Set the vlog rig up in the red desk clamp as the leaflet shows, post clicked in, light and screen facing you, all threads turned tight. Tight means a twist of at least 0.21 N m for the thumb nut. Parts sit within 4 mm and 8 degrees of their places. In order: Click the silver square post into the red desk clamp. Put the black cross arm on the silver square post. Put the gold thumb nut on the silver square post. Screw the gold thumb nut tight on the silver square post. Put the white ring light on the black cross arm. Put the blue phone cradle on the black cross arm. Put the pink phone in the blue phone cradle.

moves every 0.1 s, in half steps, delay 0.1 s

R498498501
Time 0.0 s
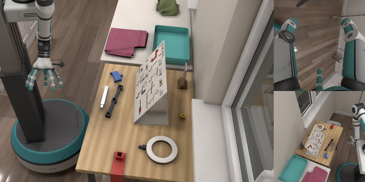C546 R395771513498580439411470465158t500410647i585472647m553573647r447573647l415472647e418628518

Ri502499499l498499499
Ri510497495l490497495
Ri519494489l481494489
Ri518494489l482494489
Ri516495489l484495489
Ri512496491l488496491
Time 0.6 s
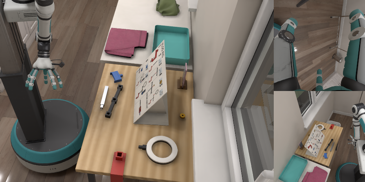C546 R395771513498580439411470465158t500410647i603466637m553573647r447573647l397466637e418628518

Ri507498494l493498494
Ri504499496l496499496
hold
R506498498t500504500m498497500r502497500
R515494497t500507500m496494500r504494500
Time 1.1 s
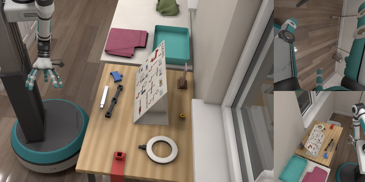C546 R395771513497580439411470465158t500410647i612464629m553573647r447573647l388464629e418628518

R527490493499500498500t500510500m494492500r506492500
R538490488498498497500t500510500m494492500r506492500
R544490486498496494500t500509500m494491500r506491500
R548488486499492491500t500507500m494491500r506491500
R550486487500488486500t500505500m494491500r506491500
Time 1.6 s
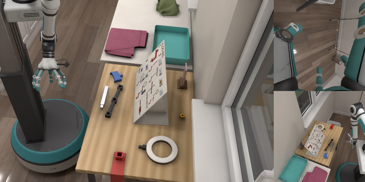C546 R405768510503579438411474462131t500426647i612464629m543559647r457559647l388464629e423622524

R549486490500484483500t500505500m493491500r507491500
R547488494502480482500t500506500m493491500r507491500
R546488499502476479500t500507500m493491500r507491500
R543486502502474479500t500508500m493491500r507491500
R539486504503474480500t500508500m493491500r507491500
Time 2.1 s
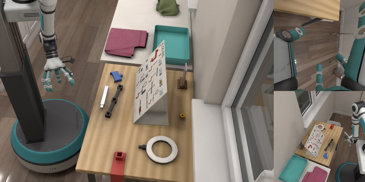C546 R418765508524577441415487448106t500434647i613464629m534547647r466547647l387464629e419619523

R536486506506472481500t500509500m493491500r507491500
R533486509506470484500t500509500m493490500r507490500
R533486509506470484500t500509500m493490500r507490500
R534486510506470484500t500509500m493490500r507490500
R534484510506466484500t500510500m493490500r507490500
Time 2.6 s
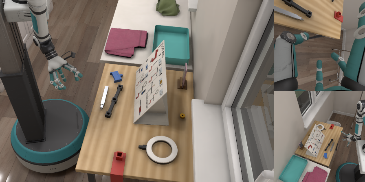C546 R429762510551574456433503426071t500449647i613464629m523532647r477532647l387464629e407616517

R537482511505462487500t500511500m493490500r507490500
R540482511506458488500t500511499m496495499r504495499
R541480513506454488500t500511499m497495499r503495499
R540480511505450489500t500511500
R535482512504450492500t500511500
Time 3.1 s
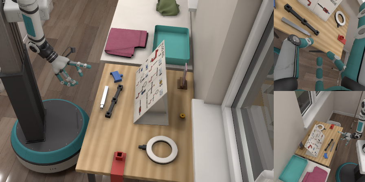C546 R441757514571568484466513407044t500466646i613464629m517523646r483523646l387464629e399612516

R532482514502450496500t500506498i499500501m495494498r505494498l501500501
R529484514500450500500t500501500i501500500m499500500r501500500l499500500
R528484515498450501500t500501501
R525484514497450502500t500508498i498501502m497496498r503496498l502501502
R525484514493450505500t500518491i494501505m492488493r508488493l505502505
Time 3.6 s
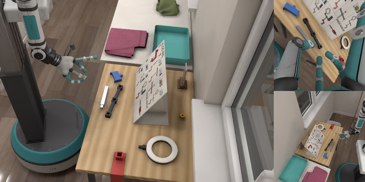C546 R448752518571568516511512401035t500473646i613464629m514520646r486520646l387464629e399609519

R523484516490452507500t500501499i499500500m501500500r499500500l501500500
R525484514489454508500t500494503i502499498m504505503r496505503
R525484514487454509500
R525484512484454509500l496499496
R523484508480456509500l496499496
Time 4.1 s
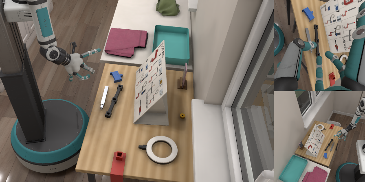C546 R454749522556575535548505412035t500474646i613463629m515521646r485520646l391465633e405605524

R523484506478458511500
R522484504478458511500
R522486504475460510500
R520486503471460508500
R520488503470462509500
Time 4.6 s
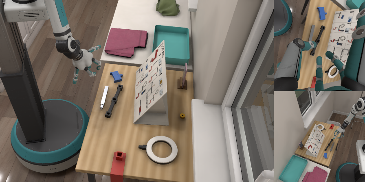C546 R460746522535587535577494437037t500473646i613463629m516521647r484521647l391465633e412599534

R520486503469464507500
R520486503467464506500
R520486503467464506500
R524490503469466505500
R524494500471470503500
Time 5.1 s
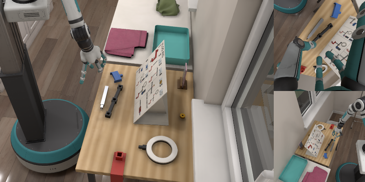C546 R466743522519597515595486473037t500473646i613463629m516521647r484521647l391465633e417593547

R523502498477476502500
R522512497486484500500
R515514497493492500500
hold
R498500501
